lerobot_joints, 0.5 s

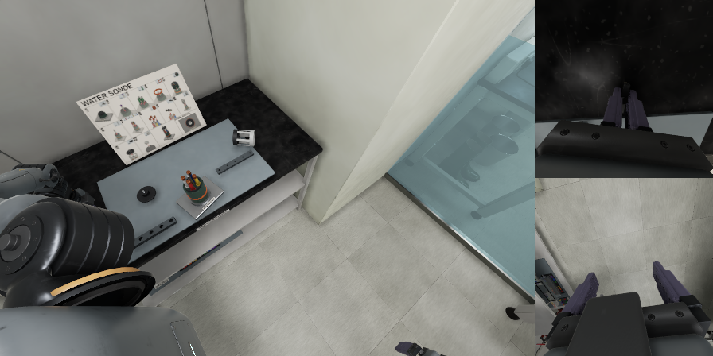R joints 4 1 7 96 1 -100 -8, 455 -300 837, 0 0 -100, 0 -100 0, 94. L joints 106 134 -147 56 -45 14 9, -179 722 792, 0 0 -100, 25 97 0, 12. Torso joints 507. Base. Head 55 59. Camera 199 55 1624, 29 42 -86, 82 -58 0
{"right_j1.pos": 4.3, "right_j2.pos": 0.7, "right_j3.pos": 7.2, "right_j4.pos": 95.6, "right_j5.pos": 0.7, "right_j6.pos": -100.0, "right_j7.pos": -8.0, "right_grip.pos": 100, "left_j1.pos": 105.6, "left_j2.pos": 134.3, "left_j3.pos": -146.8, "left_j4.pos": 56.1, "left_j5.pos": -45.2, "left_j6.pos": 13.6, "left_j7.pos": 8.6, "left_grip.pos": 13, "t1.pos": 506.6, "forward.pos": 0.0, "left.pos": 0.0, "turn_left.pos": 0.0, "pan.pos": 54.7, "tilt.pos": 59.4}

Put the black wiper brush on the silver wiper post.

{"right_j1.pos": 4.4, "right_j2.pos": 0.7, "right_j3.pos": 7.2, "right_j4.pos": 95.6, "right_j5.pos": 0.7, "right_j6.pos": -100.0, "right_j7.pos": -8.0, "right_grip.pos": 100, "left_j1.pos": 97.0, "left_j2.pos": 137.9, "left_j3.pos": -135.6, "left_j4.pos": 66.5, "left_j5.pos": -49.9, "left_j6.pos": 10.2, "left_j7.pos": 12.1, "left_grip.pos": 0, "t1.pos": 506.6, "forward.pos": 0.1, "left.pos": 0.0, "turn_left.pos": 0.0, "pan.pos": 54.6, "tilt.pos": 59.4}
